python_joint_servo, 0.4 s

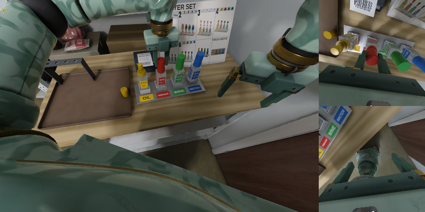R joints 120 43 -95 122 -107 110 -137, 396 -157 202, -1 0 -100, 0 -100 0, 110. L joints 107 31 -90 93 133 -113 131, 520 132 161, 0 -1 -100, 53 -85 1, 32. Torso joints 279. Base. Head 18 60. Camera 152 20 458, 48 15 -86, 31 -95 0
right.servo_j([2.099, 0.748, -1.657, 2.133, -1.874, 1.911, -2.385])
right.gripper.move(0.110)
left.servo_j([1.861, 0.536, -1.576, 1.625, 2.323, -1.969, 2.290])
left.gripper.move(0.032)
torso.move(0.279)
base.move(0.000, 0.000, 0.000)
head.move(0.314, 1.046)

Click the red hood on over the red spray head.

right.servo_j([2.102, 0.749, -1.655, 2.135, -1.873, 1.913, -2.384])
left.servo_j([1.874, 0.536, -1.581, 1.625, 2.341, -1.975, 2.294])
left.gripper.move(0.000)
